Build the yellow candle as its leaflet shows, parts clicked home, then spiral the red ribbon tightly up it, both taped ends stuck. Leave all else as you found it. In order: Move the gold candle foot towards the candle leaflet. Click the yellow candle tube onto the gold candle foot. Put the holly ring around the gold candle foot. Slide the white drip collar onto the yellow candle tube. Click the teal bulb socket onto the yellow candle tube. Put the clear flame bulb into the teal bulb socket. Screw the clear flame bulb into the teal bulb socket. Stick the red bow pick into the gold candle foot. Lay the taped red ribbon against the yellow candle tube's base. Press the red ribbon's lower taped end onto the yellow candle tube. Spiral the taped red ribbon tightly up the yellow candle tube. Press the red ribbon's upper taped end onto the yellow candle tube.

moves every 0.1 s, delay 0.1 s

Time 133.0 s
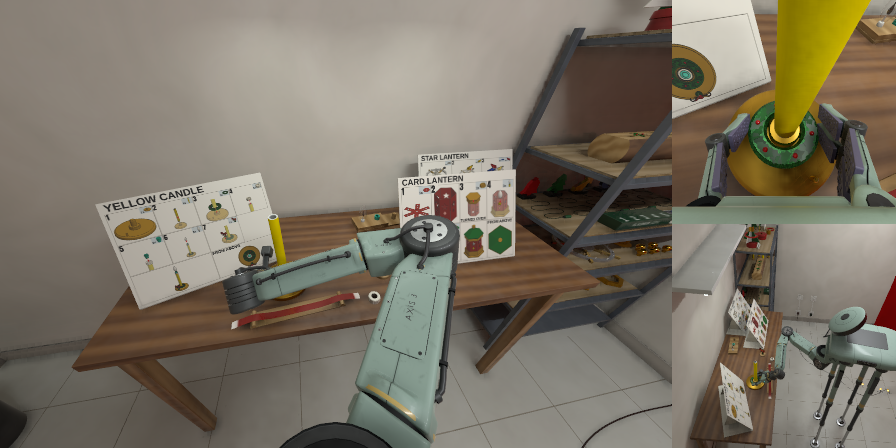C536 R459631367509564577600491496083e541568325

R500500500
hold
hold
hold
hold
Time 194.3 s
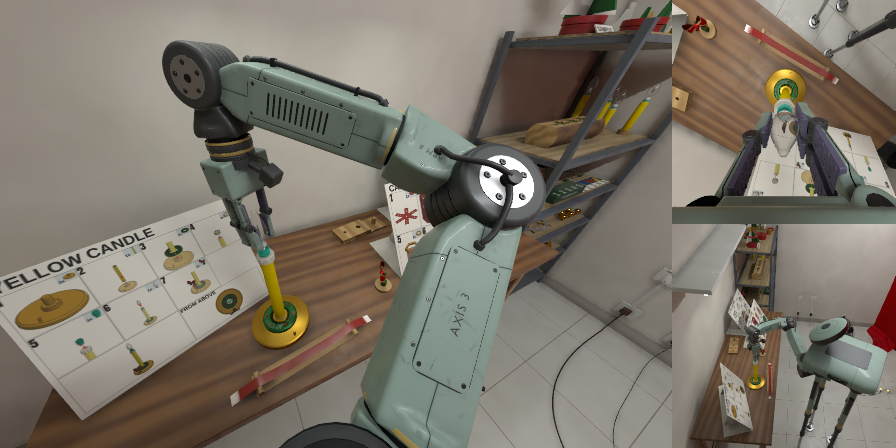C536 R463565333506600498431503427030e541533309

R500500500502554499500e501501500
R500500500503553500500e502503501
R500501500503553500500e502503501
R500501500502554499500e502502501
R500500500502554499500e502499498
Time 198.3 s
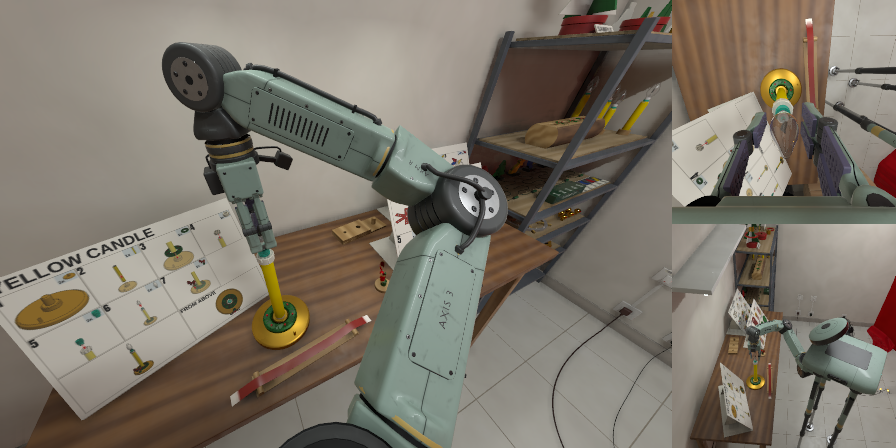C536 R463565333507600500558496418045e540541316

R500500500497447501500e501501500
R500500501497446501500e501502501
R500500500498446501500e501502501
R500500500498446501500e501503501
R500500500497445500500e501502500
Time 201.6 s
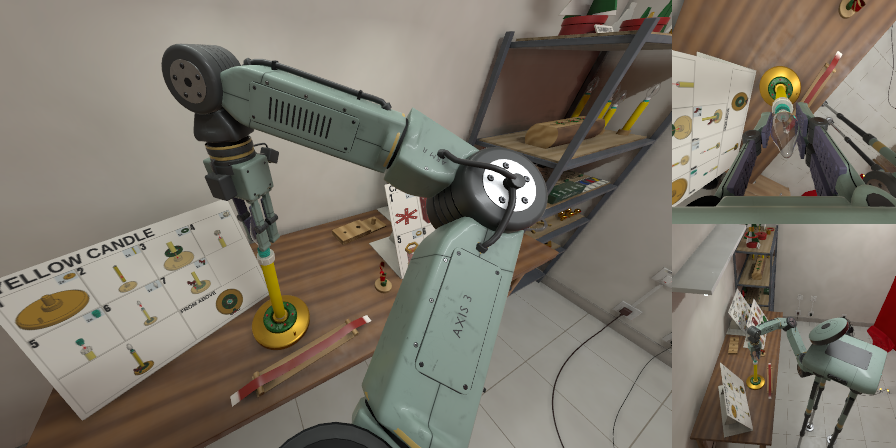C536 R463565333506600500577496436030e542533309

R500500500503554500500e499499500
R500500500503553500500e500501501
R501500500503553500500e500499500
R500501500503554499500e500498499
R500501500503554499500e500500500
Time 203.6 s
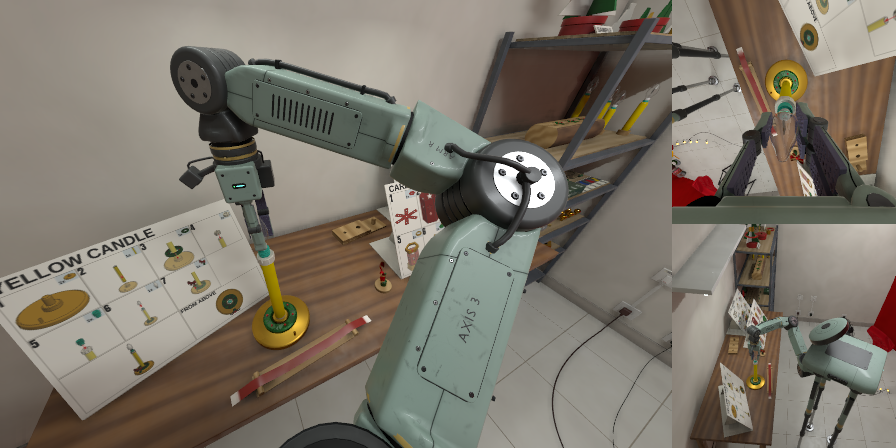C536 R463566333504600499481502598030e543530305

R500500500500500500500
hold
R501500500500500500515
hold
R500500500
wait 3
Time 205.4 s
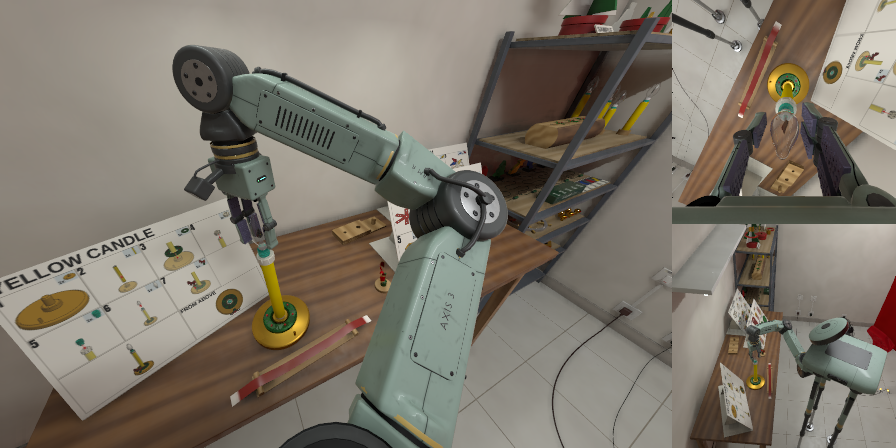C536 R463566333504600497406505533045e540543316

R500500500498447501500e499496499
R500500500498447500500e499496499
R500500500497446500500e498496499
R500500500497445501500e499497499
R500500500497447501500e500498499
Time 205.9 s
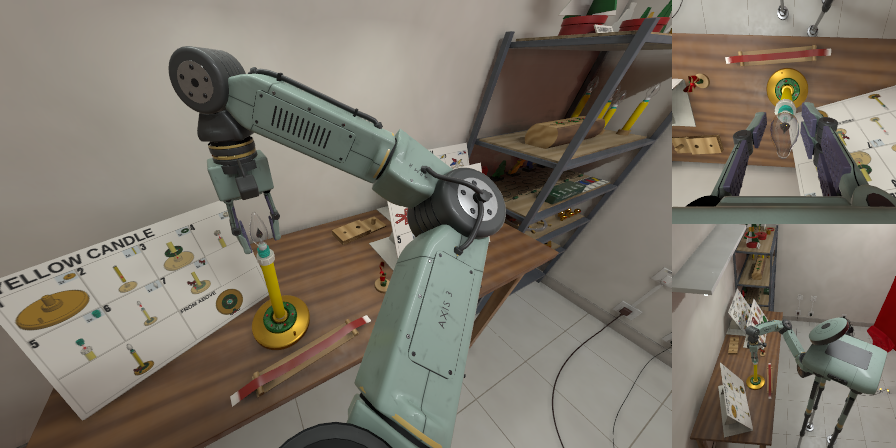C536 R463566333506600496421503438045e540542316

R500500500497446501500e499498499
R500500500497445501500e499498499
R500500500497445501500e500499499
R500500500498447501500e500499500
R500500500498446501500e500500500
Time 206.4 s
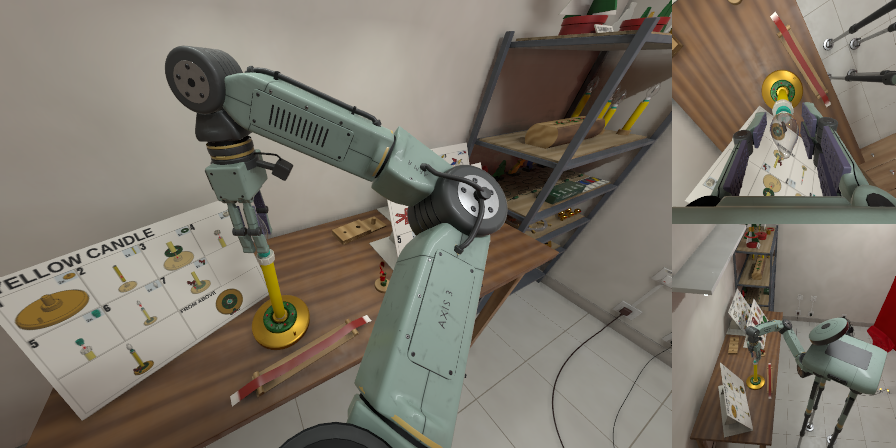C536 R463566333507600498511497401045e540541316

R500500500497446501500e500501500
R500500500497446501500e500501500
R500500500497445501500e501501500
R500500500497447501500e501502501
R500500500497447501500e501502501
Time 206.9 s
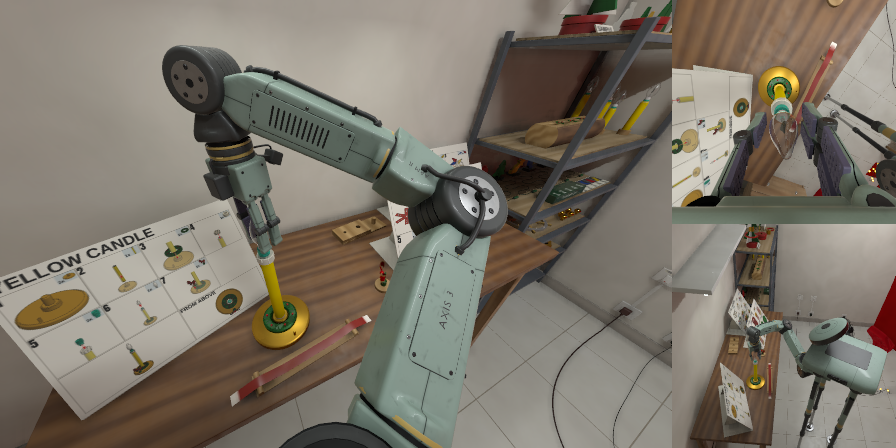C536 R463566333507600500590494457045e540542316

R500500500497445501500e501502501
R500500500498446501500e501502500
R500500500498446501500e501503501
R500500500497446501500e500503501
R500500500497446500500e500502501
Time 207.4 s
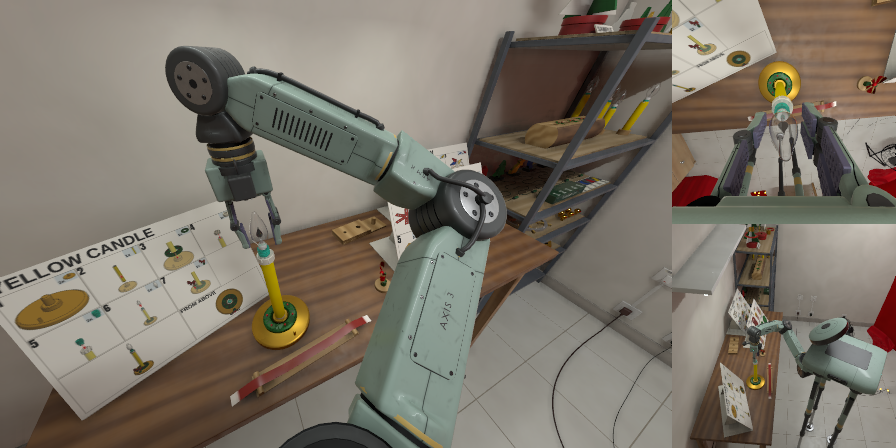C536 R463566333505600500584496554045e541544316

R500500500498451500500e501501500
R500500500498468501500
Re501501500
hold
hold
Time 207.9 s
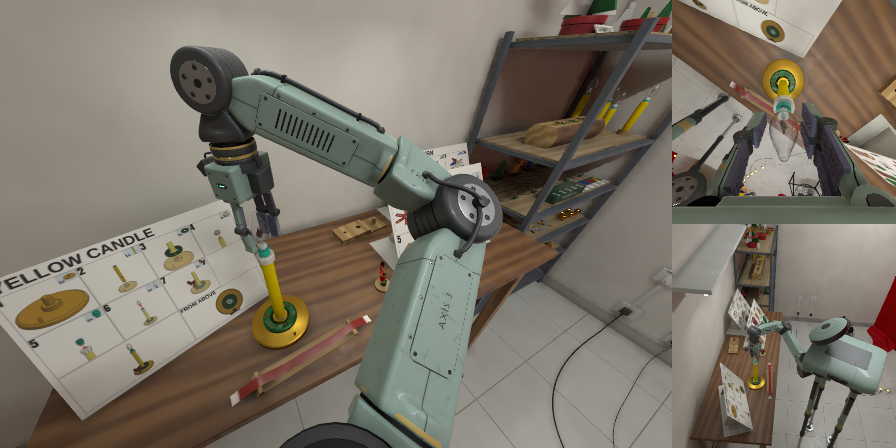C536 R463566333504600499540499592045e541544316

R500499500500500500484
R500500500
hold
hold
hold
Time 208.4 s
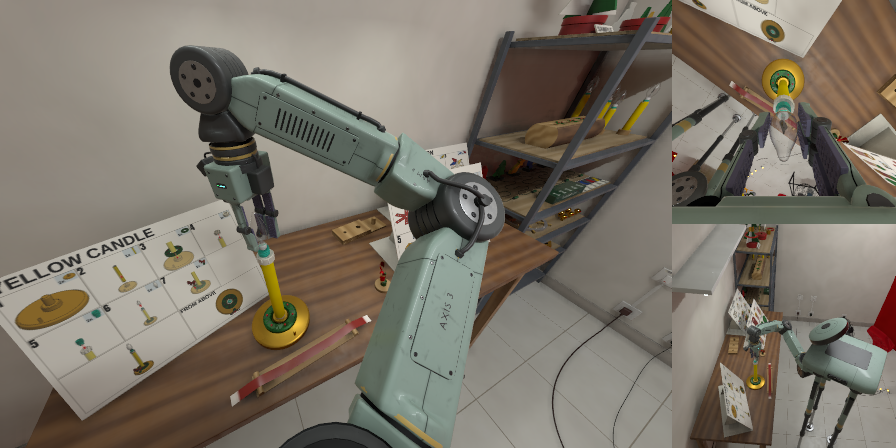C536 R463566333504600499540499592030e541544317

hold
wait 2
R500500500501504500500
R500500500502522500500e503488491
R500500500502542499500e505477483
R499500500502552499500e505471479
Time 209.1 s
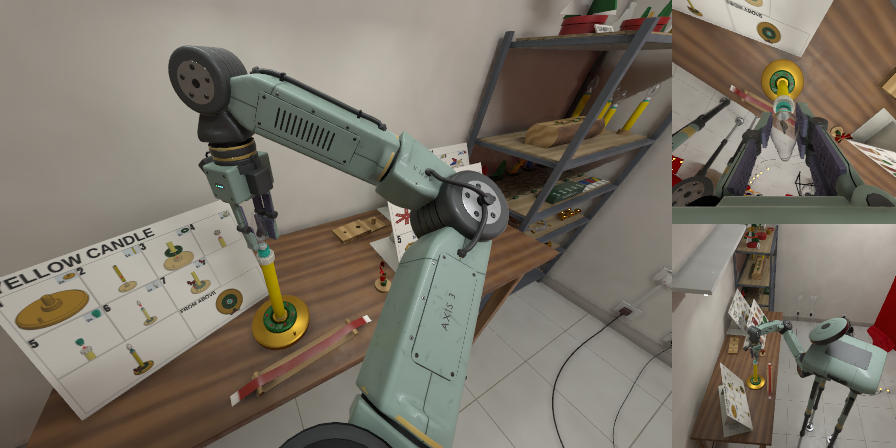C536 R463566333504600500560497580030e542539313

R499500500503554500500e503479484
R500500500504554500500e501490492
R500500501503554500500e500495496
R500500501503554499500e499499500
R501500500503554499500e498503504
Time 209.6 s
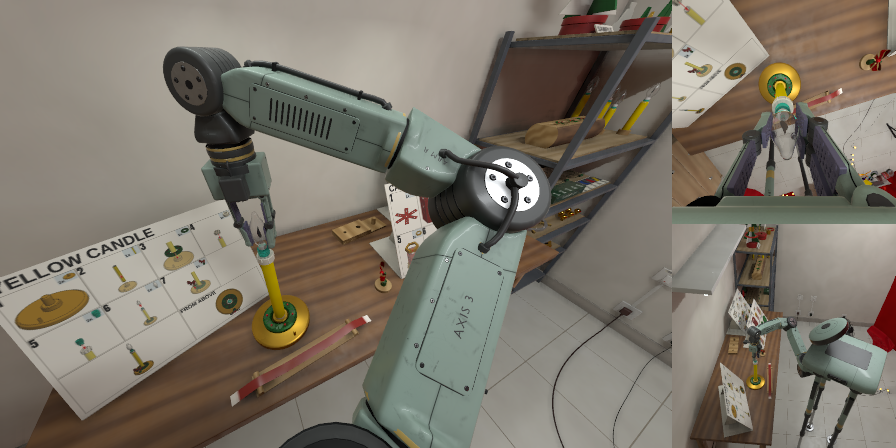C536 R463566333505600500599495491029e542533308

R501500500503553499500e498503504
R500499500503555500500e499499500
R500499500503553500500e499497498
R500499500503554499500e499499500
R500500500503553499500e499500501
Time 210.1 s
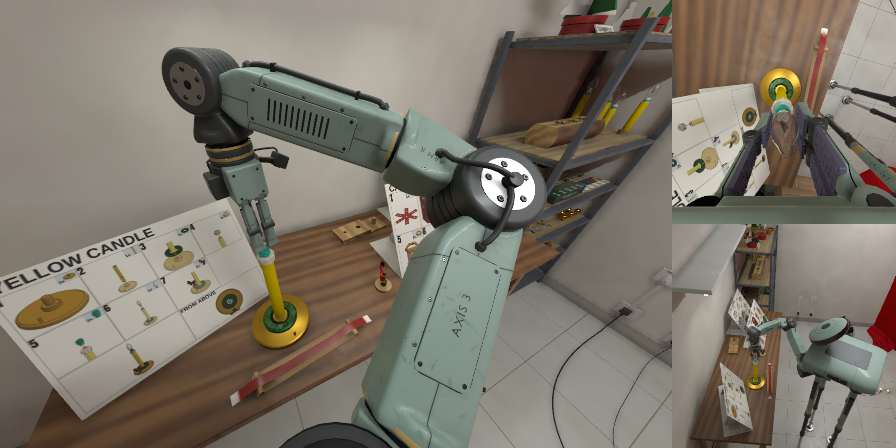C536 R463566333507600500545497411030e541533309

R501500500503553500500e500499499
R501499500503554500500e501498498
R500499500503554499500e500500500
R500500500503553499500e500501501
R500500500503554500500e501504503
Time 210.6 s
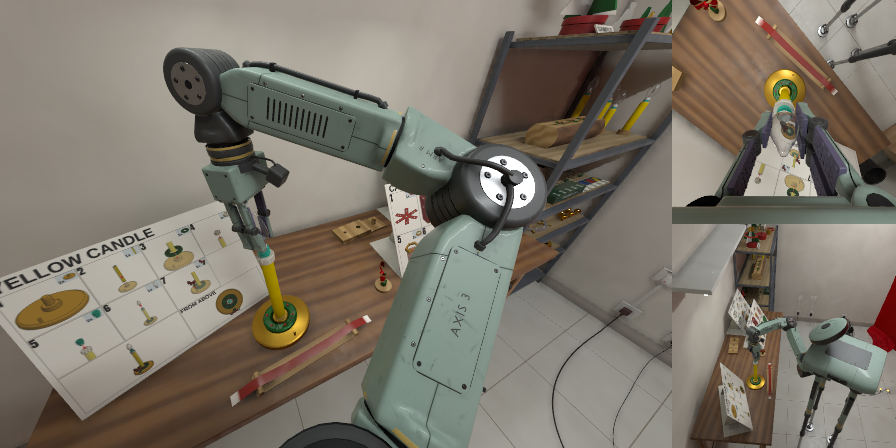C536 R463566333507600498448502414030e541533309

R500500500503554500500e501502501
R500500500503555499500e501500499
R500500499503554499500e501501499
R500500499503553500500e502502500
R500500500503555500500e502499498
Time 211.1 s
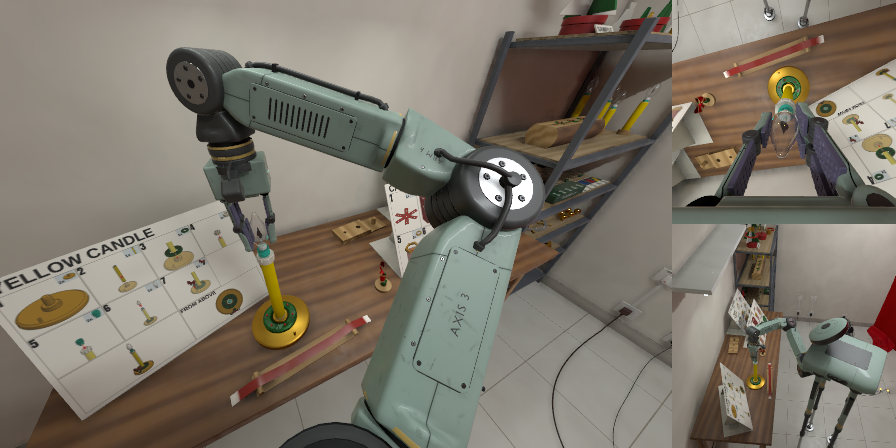C536 R463566333506600498400506498030e542533309

R500500500503552500500e502500499
R500500500502539500500e501503502
R500500500499486500500e499499500
hold
hold
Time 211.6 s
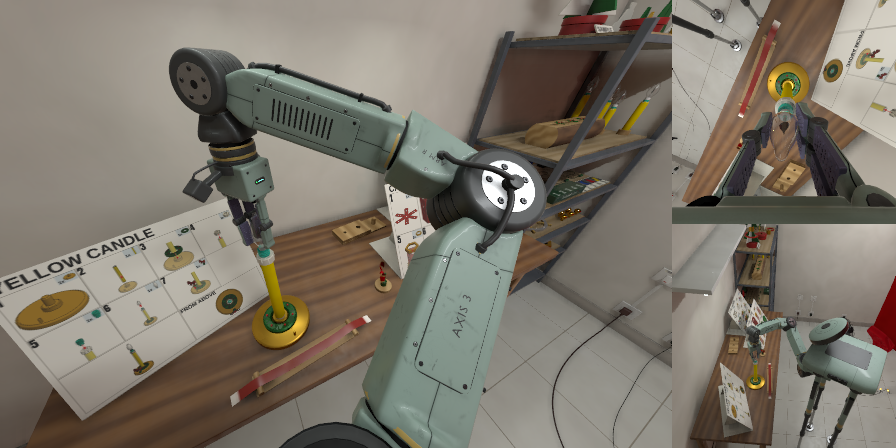C536 R463566333505600498407505535030e542533309

hold
hold
R500500500500500500531
hold
hold
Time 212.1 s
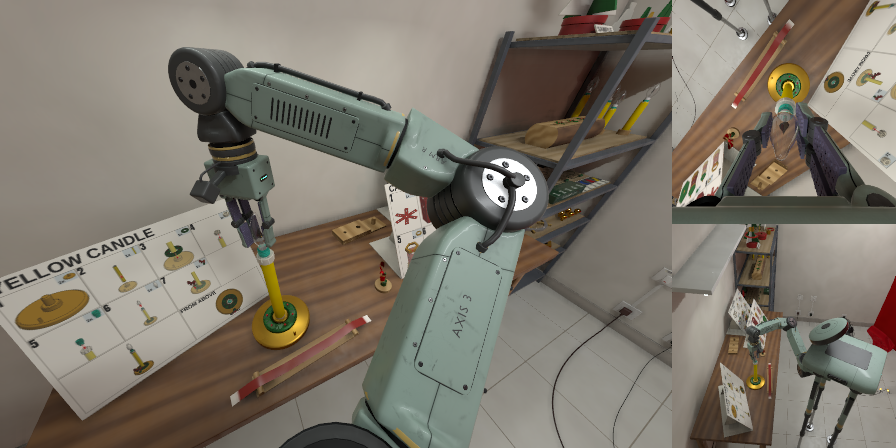C536 R463566333505600498406505534033e542533309

hold
hold
hold
hold
hold
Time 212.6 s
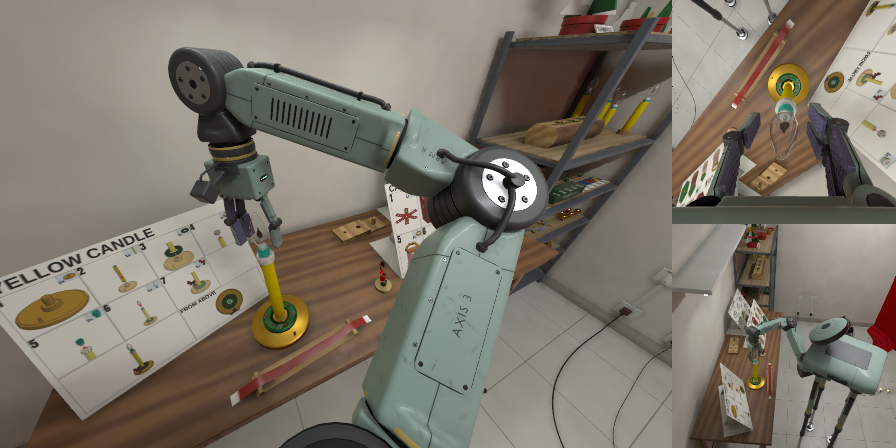C536 R463566333505600498406505534061e542533309

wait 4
R500497498
R498491494
R495486487e495495499
R492484475e493500505
R496488468501499500500e498501502
R512495473502498500500
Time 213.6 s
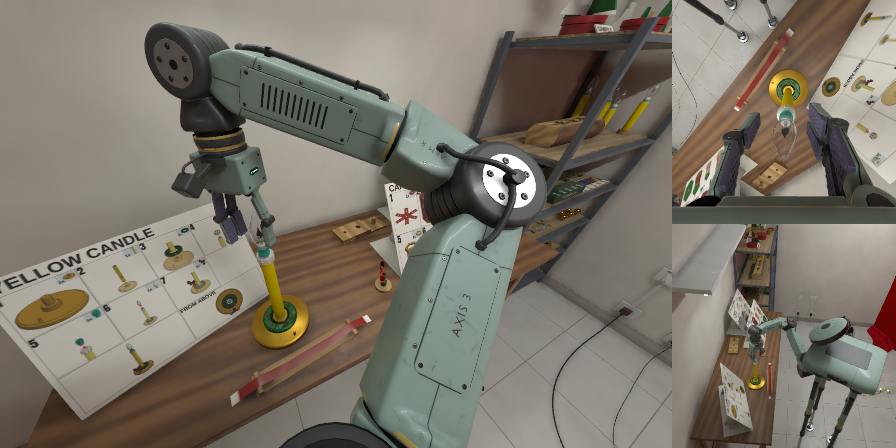C536 R461560325505600498406505534061e541532309

R529501482503498500500
R542507491505497500500e538511478
R546512500505496499500e541518477
R544516508505497499500e538521478
R538519515504497499500e533518477
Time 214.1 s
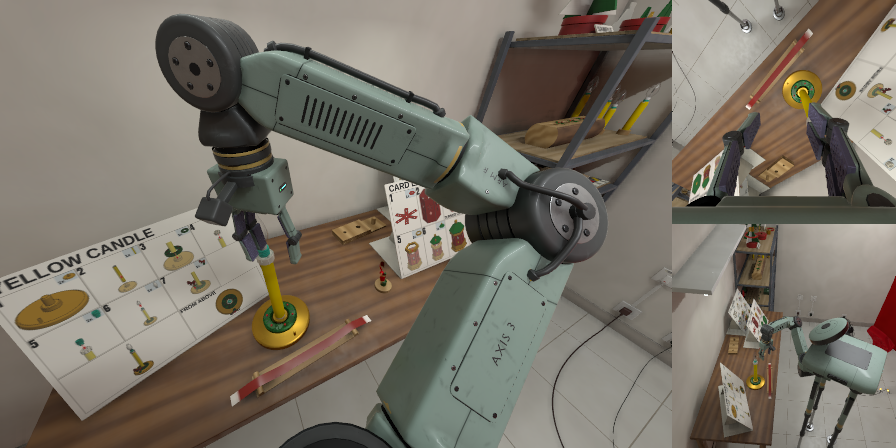C536 R479563319505600507404503529061e559540299

R533520519503497499500e527510474
R529521521503498499500e523512478
R528523523504498499500e521509476
R529525526504497499500e519511478
R530526527504498499500e517517484
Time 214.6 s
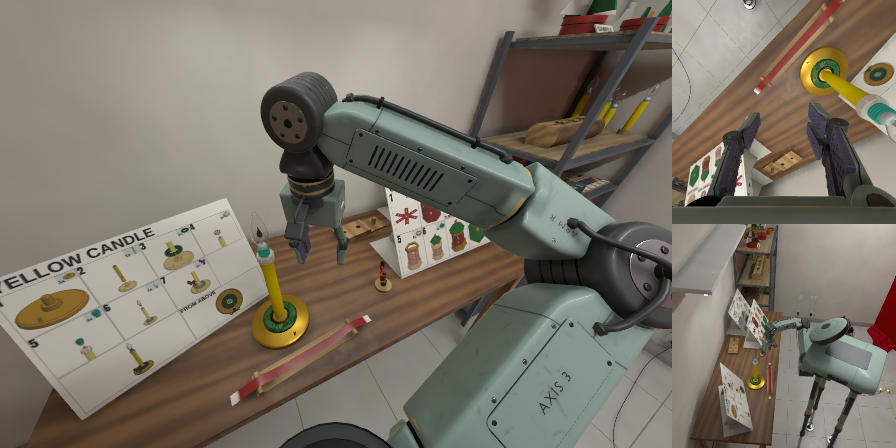C536 R496575330505599514403502524061e571546286

R528526528504498500500e515512482
R528526529504498500500e513509482
R530526528505498499500e513516486
R530527529505497500500e512523491
R529527529504497500500
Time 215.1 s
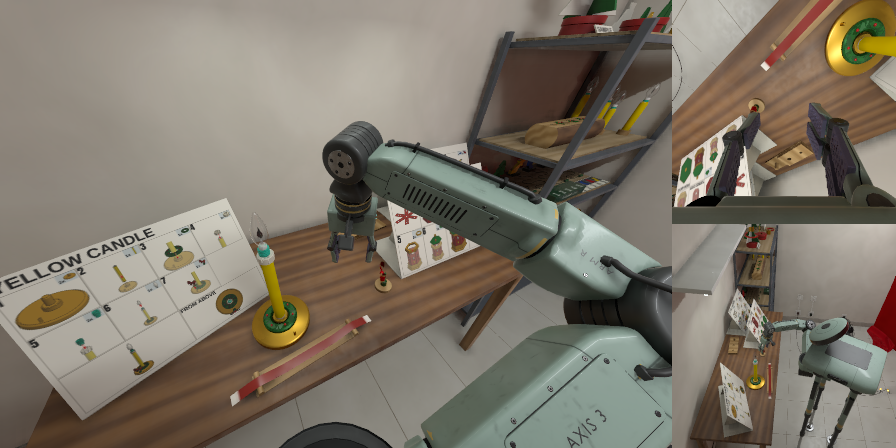C536 R512589345505598521402501520061e579555279

R529526529504498499500
R529526528505498499500
R530527529505498499500
R526525526504498499500e505519496
R519518520503498500500e503510496
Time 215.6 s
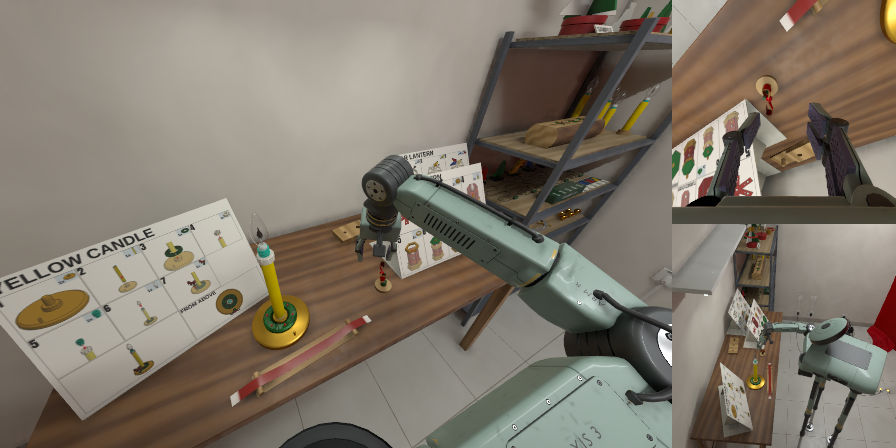C536 R528604360505596528401500516061e582567276

R513511513502499500500e502508498
R507505507502500500500e501505499
R502503503
R501501501
hold
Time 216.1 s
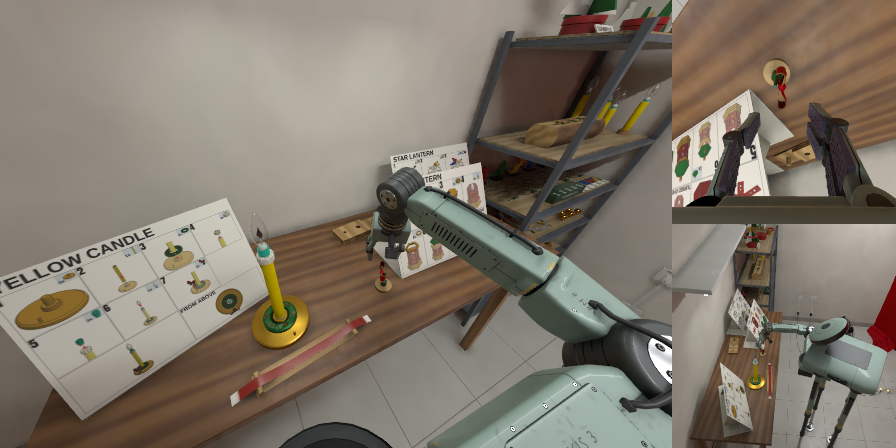C536 R533608365504595531401500515061e583569275

hold
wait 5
R502512495500499500478
R503524490500498500500
R503530491
R502529494500499499500
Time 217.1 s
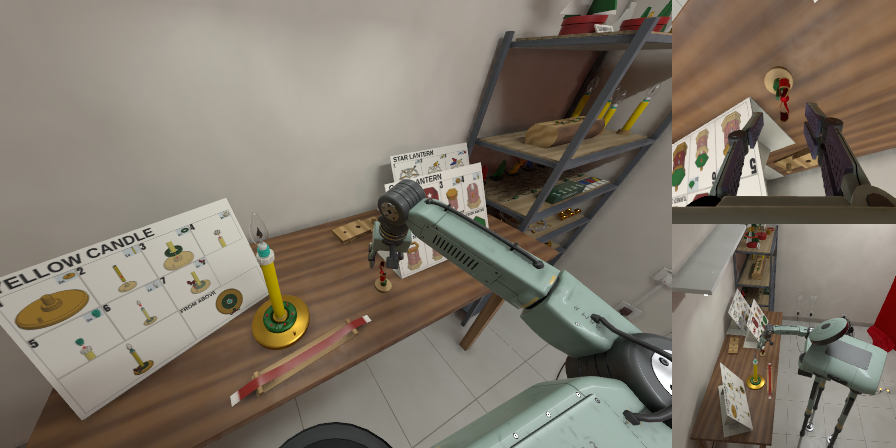C536 R534617362504595531401500513045e585575272

R501524497e503510494
R501517499500500500500e501505497
R500508500
hold
R500500500
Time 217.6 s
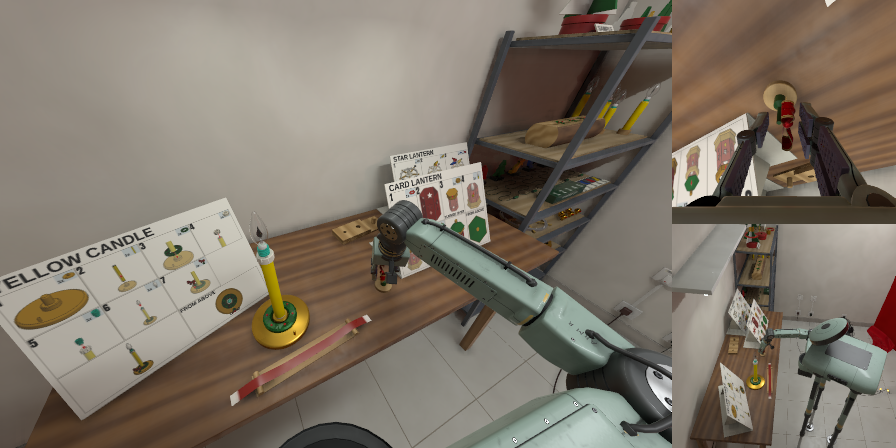C536 R534624361504595531401500512039e585578271

hold
R500500500500500500462
hold
hold
hold
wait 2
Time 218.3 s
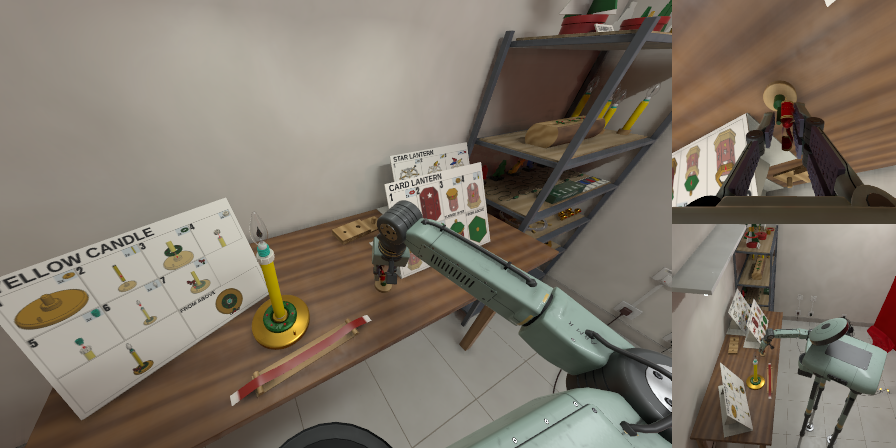C536 R534624361504595531401500512019e585578271

hold
hold
hold
hold
hold
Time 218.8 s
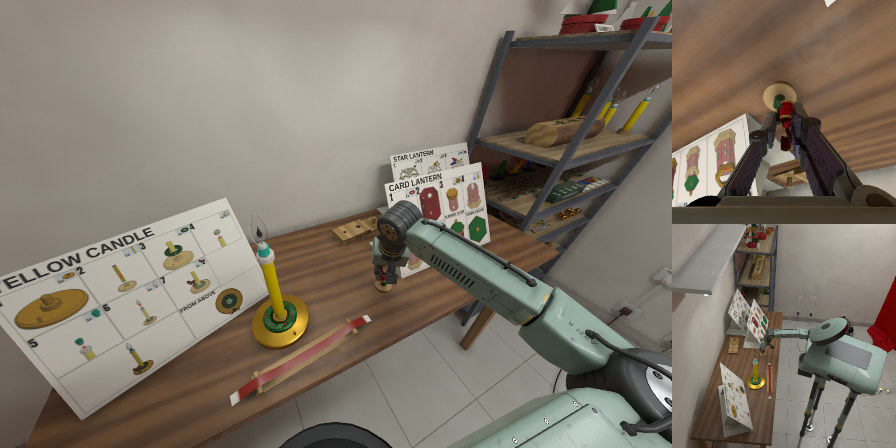C536 R534624361504595531401500512018e585578271

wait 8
R500497500
R500493500
R500486500
R499480499500499500500
R498481497499495500500
R496485494499490499500
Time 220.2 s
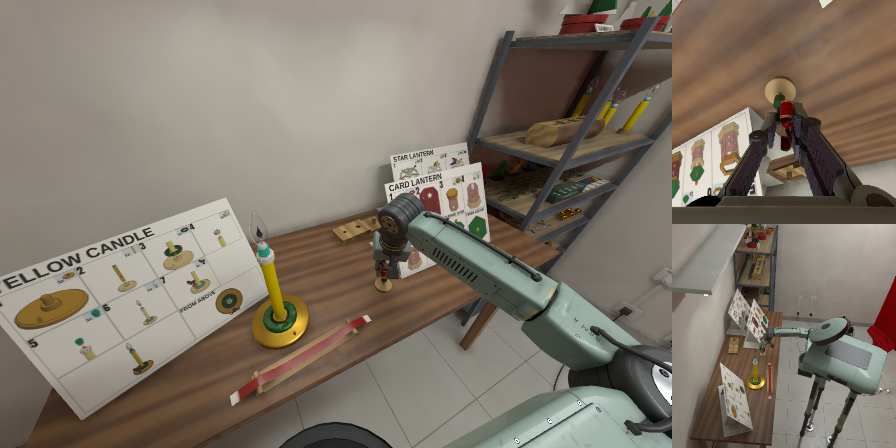C536 R534617361504595531401500511018e585575271

R496491494499489499500
R495496494499490500500
R495498494498489500500e501498497
R495499493498488499500
R495499492499487499500
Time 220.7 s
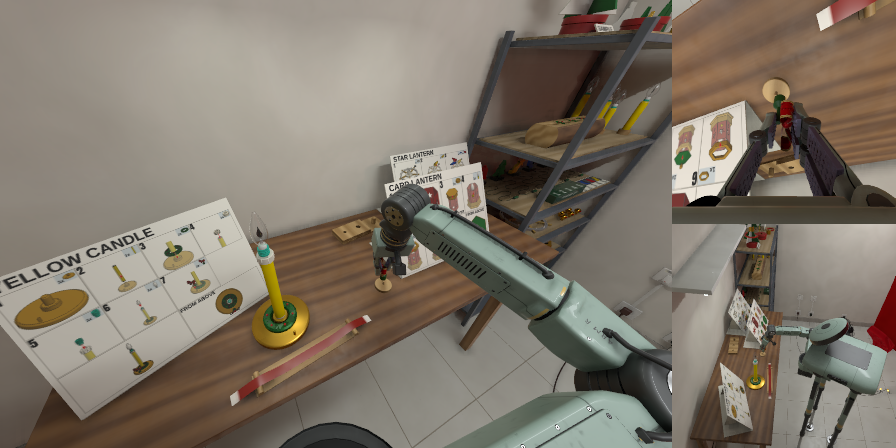C536 R531614357499596529400502490018e586574269

R494500492499487499500
R494499492498487499500
R494499492498487499500
R495500492498487500500
R495500492498487500500
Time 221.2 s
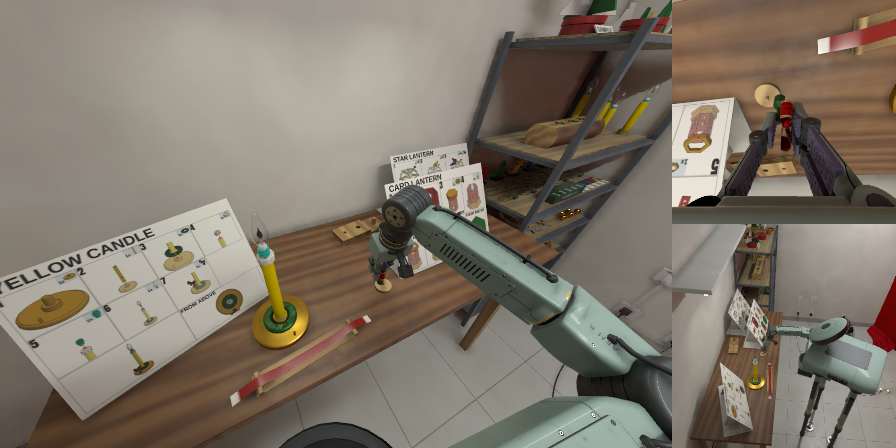C536 R528614353494597525406503466018e586576268

R494499492498487499500
R494499492499487499500e500499499
R494499492499486499500e500499499
R495499492498486499500
R494499492498486499500
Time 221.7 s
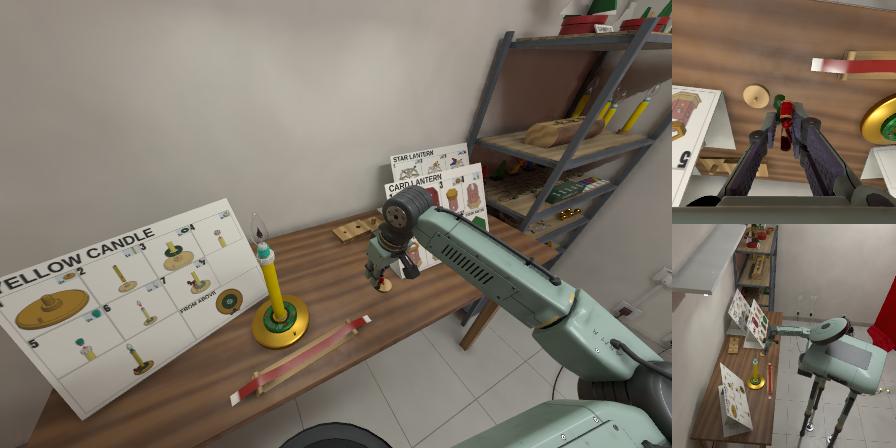C536 R525613349490597521417503444018e586577268

R494500492498487499500
R494499492498487499500
R494499492498487500500
R494499492499487500500e500500500
R494500492499487499500
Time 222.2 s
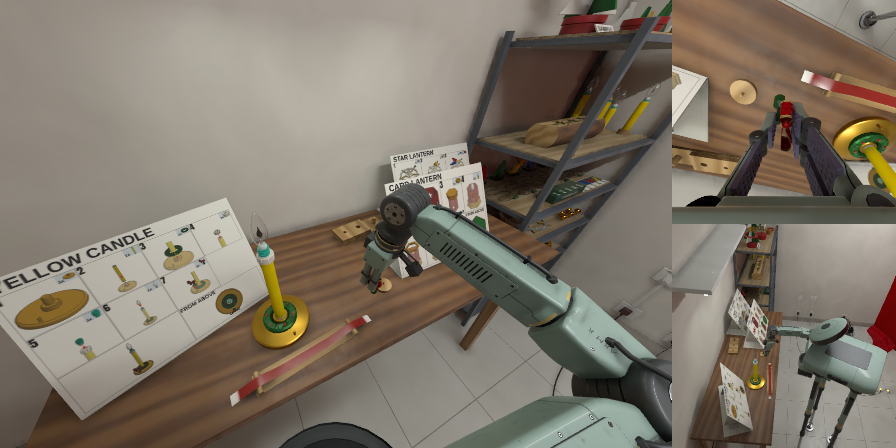C536 R522613344486598514434502425018e586578269

R494500492499488499500
R494499493499488500500
R494499493498488500500
R493499493498488499500
R493500494499489499500
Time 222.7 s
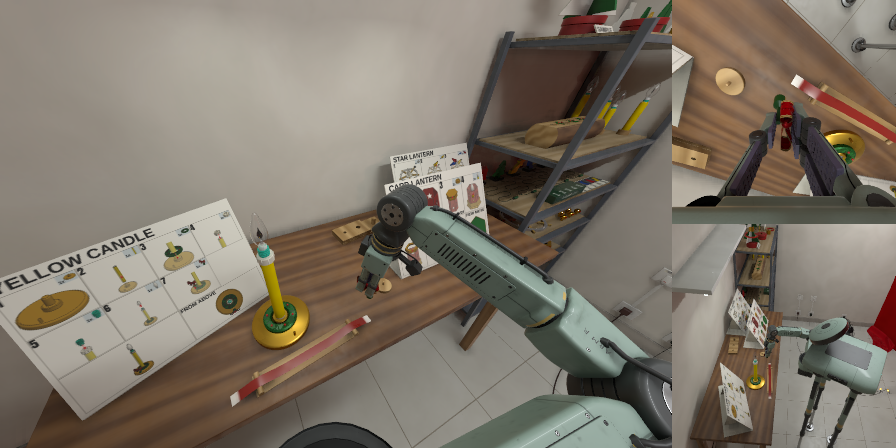C536 R518613340485598509453501412018e585579271

R494500493499489500500
R494499493499489500500
R493499494499489500500e498498505
R492499494499489500500
R493500494499490500500
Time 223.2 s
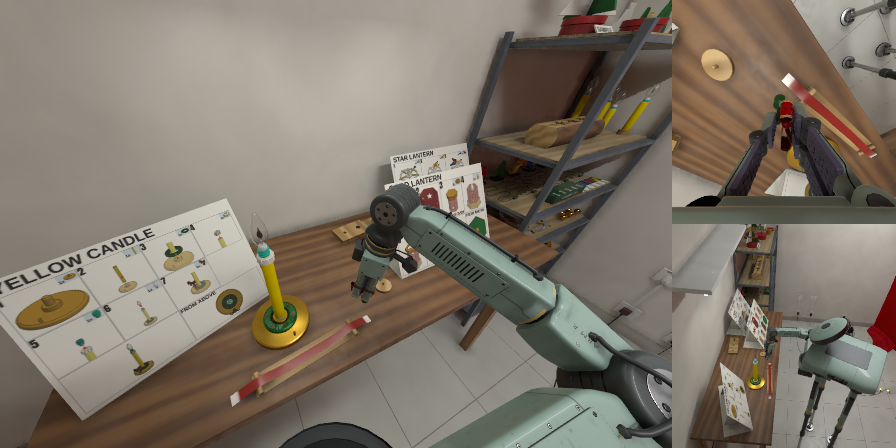C536 R515613337484599504473499404018e585580273

R496500496
R499500499500498500500
hold
hold
R497499498500496500500
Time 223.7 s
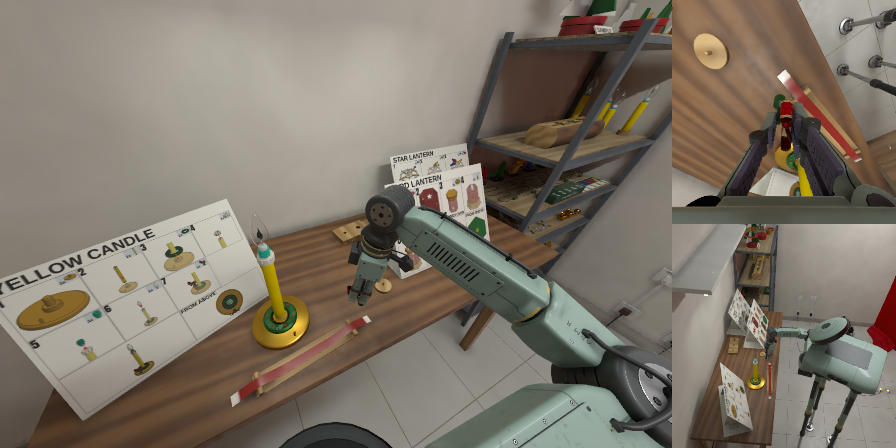C536 R513613335484599502480499402018e585580274

R493499495499492500500
R489499492499487500500e499490503
R487499491499484500500e498481503
R484499490499483501500e497490507
R480499489499481502500e495500513
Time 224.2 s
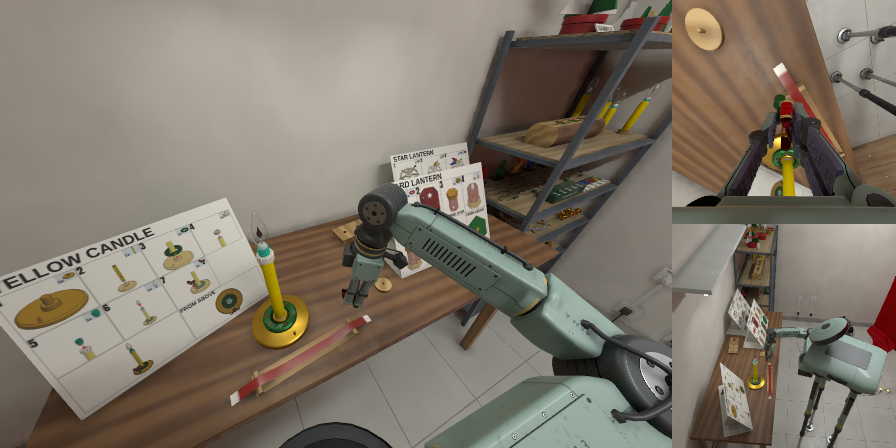C536 R508611332484599497501498400018e583575276

R479500489499481502500e494502515
R479499490499482502500e493504517
R479498491499485502500e492504518
R478499492499486503500e491503518
R477499492499486503500
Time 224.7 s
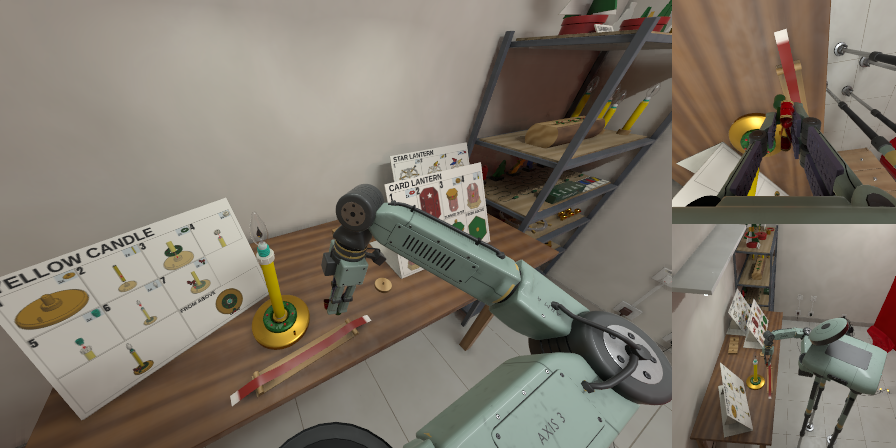C536 R497611326482598490533497406018e580576285

R476500492500486503500
R477499493500487503500
R477499493499487503500
R477500493499487503500
R478501494500488503500e488501517
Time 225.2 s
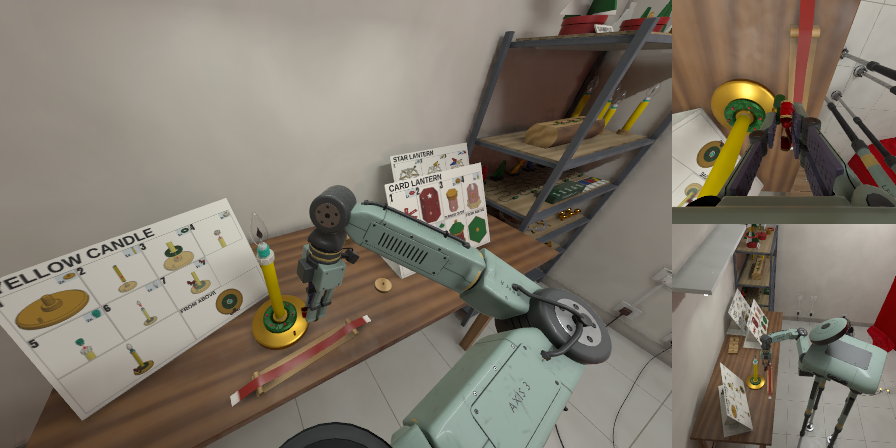C536 R484610322481597485556498417018e573579297

R481502494500490503500
R485505495500491503500
R490511497500494502500
R495515499
R498513500
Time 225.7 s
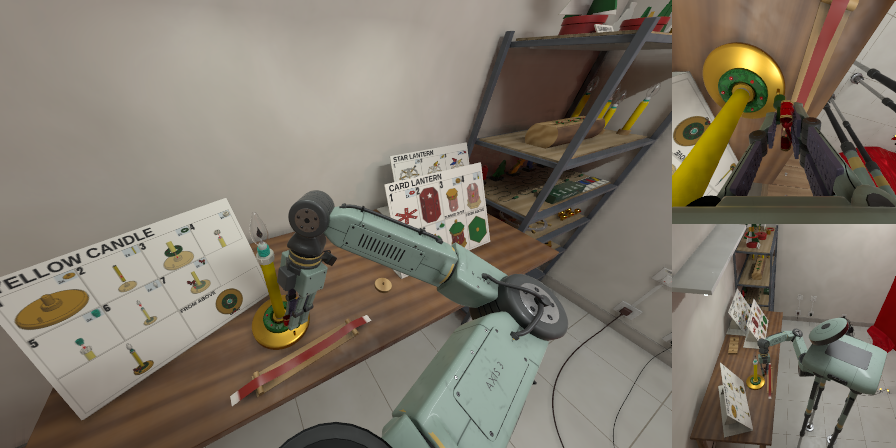C536 R476614320479596481569501427018e570582302

R500509500500500500500
R500505500
R500502500
R500501500
hold
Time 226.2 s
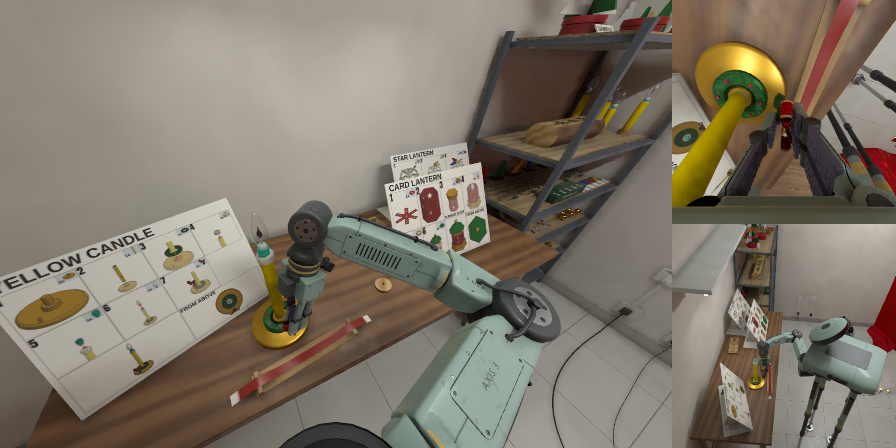C536 R476618320479596481569501427018e570584301

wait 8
R499501500499500501500
R498503500498500501500
R498505501498500501500
R499505501499499501500
R500505500
